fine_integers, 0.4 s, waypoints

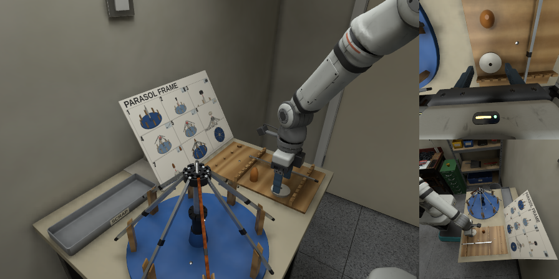R 446 -201 38, 0 -1 -100, 10 -100 1, 72. Base. Camera 208 404 537, 57 -65 -50, -75 -66 1
44560,-20066,3787,31312,1544,65,7173,0,0,0

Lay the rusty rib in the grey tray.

43499,-12983,13565,30929,-1518,1568,3173,10,0,0
